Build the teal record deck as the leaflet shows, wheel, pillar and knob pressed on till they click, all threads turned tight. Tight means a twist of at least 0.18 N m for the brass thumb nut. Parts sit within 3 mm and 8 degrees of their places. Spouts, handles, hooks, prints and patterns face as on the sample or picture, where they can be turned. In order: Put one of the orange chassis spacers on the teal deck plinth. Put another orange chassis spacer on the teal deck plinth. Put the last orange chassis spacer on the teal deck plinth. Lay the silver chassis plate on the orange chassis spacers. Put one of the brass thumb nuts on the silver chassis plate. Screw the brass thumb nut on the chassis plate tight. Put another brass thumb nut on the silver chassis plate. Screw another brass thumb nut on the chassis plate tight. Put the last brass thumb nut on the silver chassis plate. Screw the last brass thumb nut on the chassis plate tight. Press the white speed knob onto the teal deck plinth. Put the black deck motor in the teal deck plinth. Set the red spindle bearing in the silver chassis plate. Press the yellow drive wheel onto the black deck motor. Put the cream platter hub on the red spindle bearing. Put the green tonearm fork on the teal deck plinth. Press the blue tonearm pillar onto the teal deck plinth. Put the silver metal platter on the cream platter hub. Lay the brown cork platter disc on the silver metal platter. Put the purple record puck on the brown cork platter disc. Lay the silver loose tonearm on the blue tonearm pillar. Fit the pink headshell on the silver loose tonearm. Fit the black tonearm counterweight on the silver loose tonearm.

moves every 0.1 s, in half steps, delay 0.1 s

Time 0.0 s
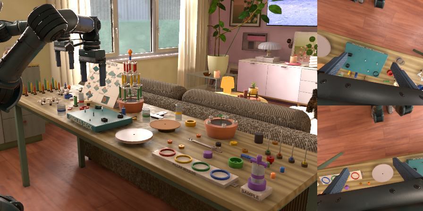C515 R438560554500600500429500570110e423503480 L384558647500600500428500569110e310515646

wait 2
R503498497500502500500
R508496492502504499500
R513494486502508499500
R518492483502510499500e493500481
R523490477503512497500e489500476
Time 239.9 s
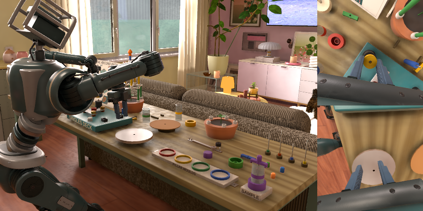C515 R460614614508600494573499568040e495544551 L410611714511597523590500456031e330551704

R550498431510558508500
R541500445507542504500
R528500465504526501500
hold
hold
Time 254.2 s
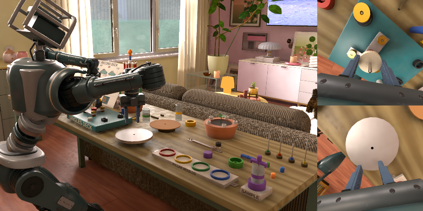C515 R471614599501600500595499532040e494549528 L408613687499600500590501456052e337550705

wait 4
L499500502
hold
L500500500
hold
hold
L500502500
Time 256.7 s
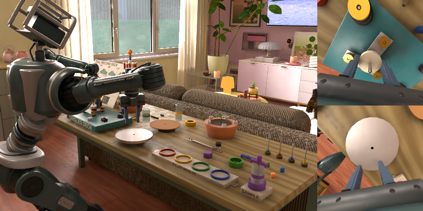C515 R471614599501600500595499532040e494549528 L408621687499600500590501456052e337553705

L500500500
hold
hold
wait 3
L500500500500500500512
hold
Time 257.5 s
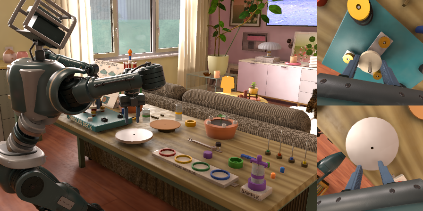C515 R471614599501600500595499532040e494549528 L408621687499600500590501456052e337553705

hold
hold
L500498500
L499480502500498500500
L496458507500494500500
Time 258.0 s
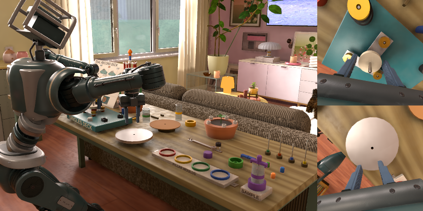C515 R471614599501600500595499532040e494549528 L408621687499600500590501456064e337553705

L483446529500486500500
L467444555500476500500
L452450575500468500500
L446458589500460500500
L441470595500456500500
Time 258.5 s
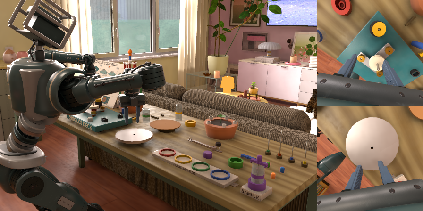C515 R471614599501600500595499532040e494549528 L400607701500600500597500476064e324552703

L439480597500452500500e451506486
L438490600500450500500
L438496600502450501500
L438506600502450501500
L440512599500450500500
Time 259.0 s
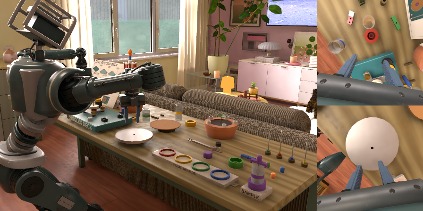C515 R471614599501600500595499532040e494549528 L383603728500600500597500523064e313555700

L441522597500452500500
L443532594502456501500
L447540587502462501500e507504502
L453546577502468499500e514502507
L469548554502476499500
